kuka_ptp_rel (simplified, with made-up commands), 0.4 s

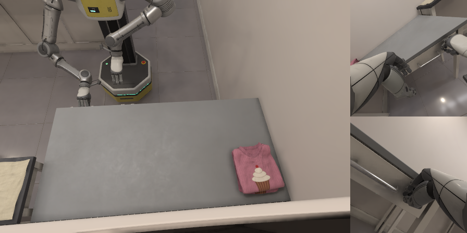R joints 35 31 -64 83 -45 -55 104, 736 -112 722, 70 0 -72, 72 0 70, 0, tips 17 43 133, 25 56 136, 5 56 135, -12 56 131. L joints 98 54 -100 112 -124 59 -85, 597 107 862, 2 -5 -100, -100 0 -2, 48, tips 13 -19 134, 25 -83 135, 7 -83 135, -11 -83 131. Torso joints 624. Base. Camera 1373 390 1844, -44 6 -89, 7 100 3

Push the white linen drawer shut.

R: PTP_REL {A1 -2.11, A2 0.72, A3 0.12, A4 3.72, A5 -0.69, A6 -1.92, A7 -1.42}
R: GRIP(12.9)
R: SET_thumb({thumb_x -1.4, thumb_y -4.6, thumb_z 0.8})
R: SET_index({index_x 0.0, index_y 6.2, index_z -1.0})
R: SET_middle({middle_x 1.0, middle_y 4.7, middle_z -0.6})
R: SET_ring({ring_x 0.0, ring_y 6.3, ring_z 0.1})
L: GRIP(53.0)
L: SET_thumb({thumb_x -0.4, thumb_y 1.5, thumb_z 0.0})
L: SET_index({index_x 0.0, index_y -1.7, index_z 0.0})
L: SET_middle({middle_x 0.0, middle_y -1.3, middle_z 0.1})
L: SET_ring({ring_x -0.1, ring_y -2.7, ring_z 0.0})
